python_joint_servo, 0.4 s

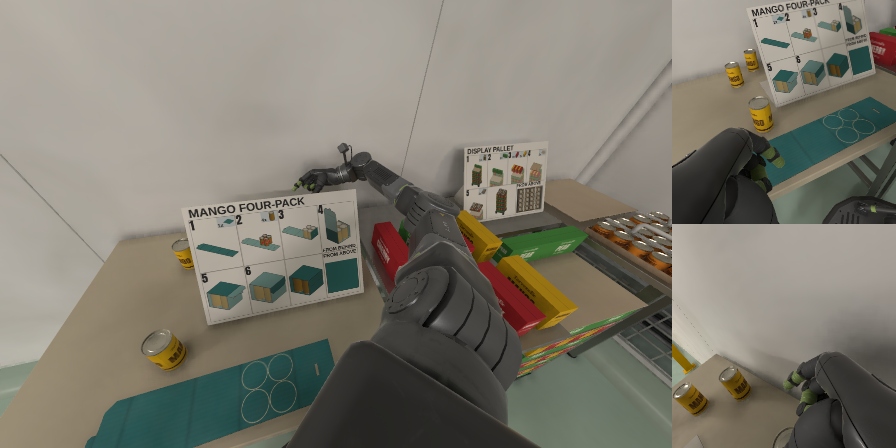R joints 32 71 -20 53 133 -62 -8, 501 -557 165, 25 81 -53, 96 -29 0, 51, tips 15 1 125, 16 91 127, 6 44 73, -10 40 65, -21 39 58. L joints 31 69 -32 131 100 -62 8, 290 155 143, -37 -33 -87, -66 75 0, 48, tips 15 -4 125, 15 -89 126, 6 -44 75, -10 -40 66, -22 -39 60. Torso joints 296. Base. Head -56 39. Camera 57 -73 577, 41 -65 -64, -83 -55 3
right.servo_j([0.565, 1.244, -0.356, 0.933, 2.314, -1.091, -0.132])
right.gripper.move(0.051)
right.move_thumb(0.015, 0.001, 0.125)
right.move_index(0.016, 0.091, 0.127)
right.move_middle(0.006, 0.044, 0.073)
right.move_ring(-0.010, 0.040, 0.065)
right.move_little(-0.021, 0.039, 0.058)
left.servo_j([0.545, 1.197, -0.555, 2.286, 1.751, -1.084, 0.148])
left.gripper.move(0.048)
left.move_thumb(0.015, -0.004, 0.125)
left.move_index(0.015, -0.089, 0.126)
left.move_middle(0.006, -0.044, 0.075)
left.move_ring(-0.010, -0.040, 0.066)
left.move_little(-0.022, -0.039, 0.060)
torso.move(0.296)
base.move(0.000, 0.000, 0.000)
head.move(-0.983, 0.676)

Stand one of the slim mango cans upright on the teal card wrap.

right.servo_j([0.549, 1.164, -0.384, 0.829, 2.337, -1.086, -0.260])
right.gripper.move(0.057)
right.move_thumb(0.015, -0.002, 0.124)
right.move_index(0.016, 0.095, 0.126)
right.move_middle(0.006, 0.043, 0.073)
right.move_ring(-0.011, 0.040, 0.066)
right.move_little(-0.021, 0.039, 0.059)
left.servo_j([0.544, 1.197, -0.556, 2.285, 1.750, -1.084, 0.147])
left.gripper.move(0.047)
left.move_index(0.015, -0.090, 0.125)
left.move_little(-0.022, -0.039, 0.059)
